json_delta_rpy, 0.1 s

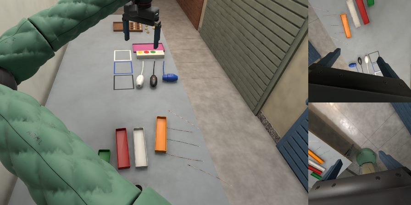R 641 31 371, 0 0 -100, 0 -100 0, 110. L 627 666 418, 0 0 -100, 0 100 0, 110. Camera 34 334 751, 66 29 -69, 45 -89 5

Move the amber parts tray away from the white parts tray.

{"left": {"position": {"x": 0.8, "y": -1.5, "z": -3.0}}}
